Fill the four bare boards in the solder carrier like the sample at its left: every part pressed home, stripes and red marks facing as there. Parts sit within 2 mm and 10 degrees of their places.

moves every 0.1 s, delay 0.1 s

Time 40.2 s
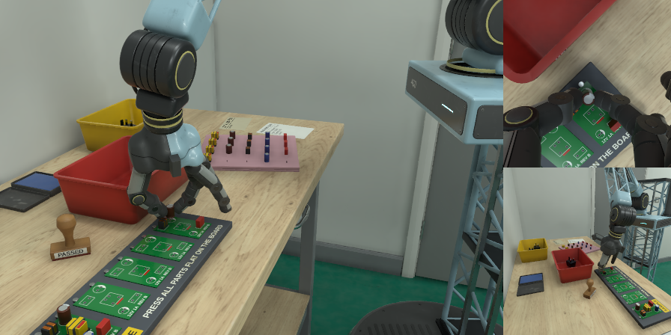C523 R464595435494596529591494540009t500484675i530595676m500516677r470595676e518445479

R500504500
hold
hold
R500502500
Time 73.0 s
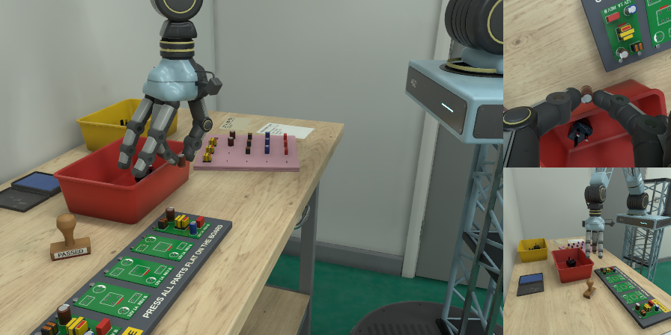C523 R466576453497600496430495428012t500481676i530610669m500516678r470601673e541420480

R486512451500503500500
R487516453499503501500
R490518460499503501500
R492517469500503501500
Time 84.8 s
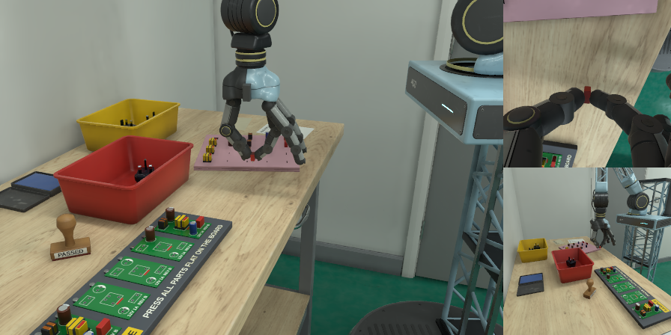C523 R500584476502600500599498484005t500485676i530600674m500513678r470600674e548419519

R477499452500503501500
R478500452500504501500
R478500453499504500500
R478500454499503500500
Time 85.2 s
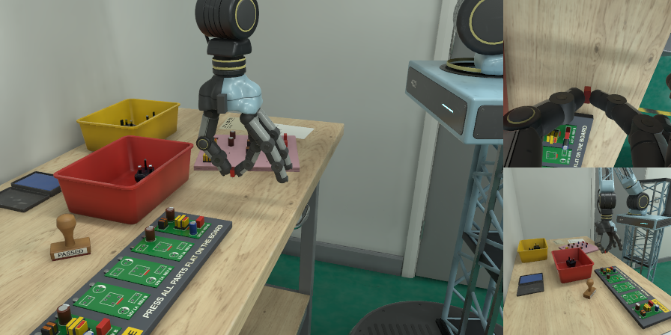C523 R490584455502600500598499479004t500485676i530600674m500513678r470600674e538424508

R477501454500503501500
R478503453500504501500
R478505453499504501500
R479506457499503501500
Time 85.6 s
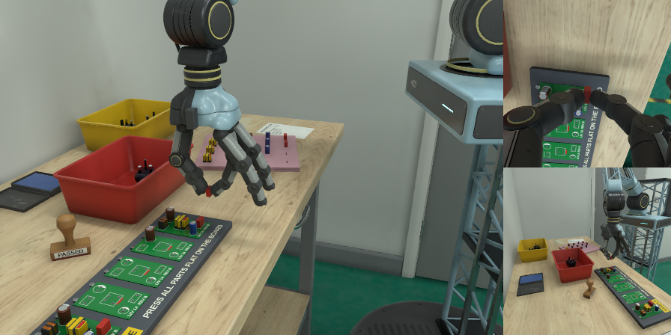C523 R480585435502600500596498473004t500485676i530600674m500513678r470600674e529431496

R483507463500502501500
R487507471500502500500
R491505480
R494504489499501501500
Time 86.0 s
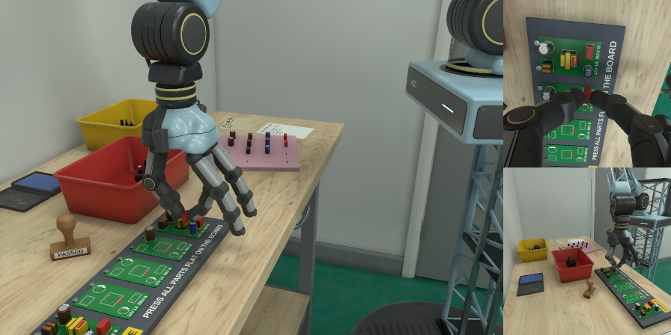C523 R473588418502600500595498470004t500485676i530600674m500513678r470600674e522439486

hold
R500500499
hold
hold
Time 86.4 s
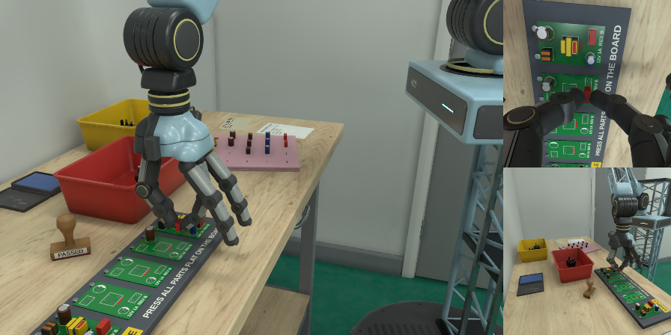C523 R471589415501600499595499469004t500485676i530600674m500513678r470600674e521440484

R501506499501501501500
R501512497501502502500
R501514497501501502500
R501512500
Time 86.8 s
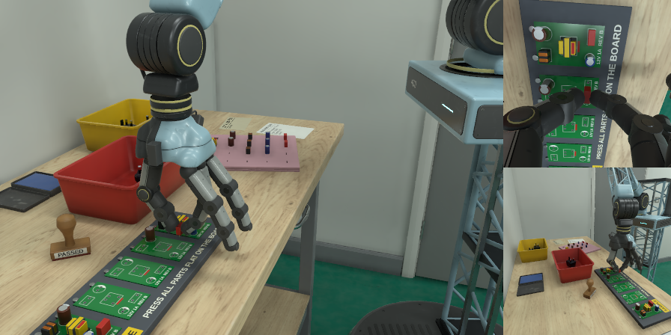C523 R471592415500600500595500467004t500485676i530600674m500513678r470600674e521441481

R501509500
R500506500
R500503500
hold
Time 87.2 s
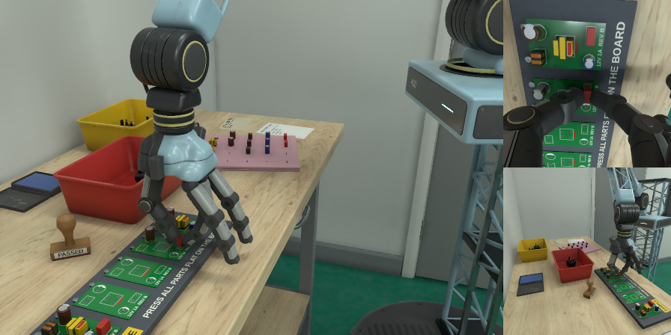C523 R472596414499600501595501467004t500485676i530600674m500513678r470600674e519443479

hold
R500500500
Rt500503499m500493497
Rt500501500m500498499
Rt500499500m500501500
